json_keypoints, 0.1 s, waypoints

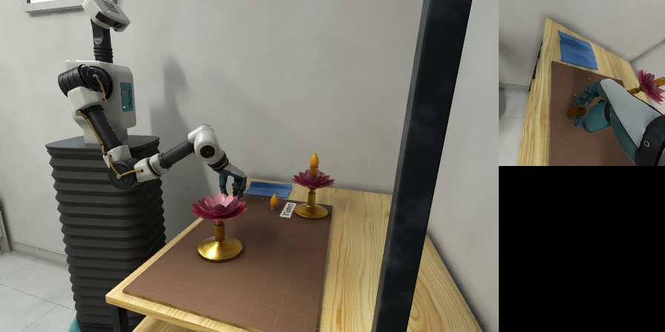R 517 -190 54, 0 0 -100, 71 71 0, 21, tips 15 28 125, 24 64 126, 6 65 126, -10 40 66, -21 39 59. Base. Camera 645 -1087 407, -7 96 -26, 100 8 1
{"arm": {"points": [517.2, -189.7, 173.9, 502.2, -204.4, 54.0, 531.3, -175.2, 53.8], "thumb": [15.1, 28.2, 124.6], "index": [24.0, 64.1, 125.9], "middle": [6.1, 64.7, 126.0], "ring": [-9.6, 39.8, 65.7], "little": [-21.0, 39.4, 59.3]}, "base": [0.0, 0.0, 0.000]}

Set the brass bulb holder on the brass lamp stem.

{"arm": {"points": [516.9, -190.0, 174.7, 507.6, -198.9, 54.7, 525.2, -181.2, 54.7], "thumb": [16.0, 38.4, 121.4], "index": [23.1, 60.9, 123.9], "middle": [6.1, 59.6, 122.8], "ring": [-9.6, 39.8, 62.7], "little": [-21.0, 39.4, 56.3]}, "base": [0.5, -0.3, 0.000]}
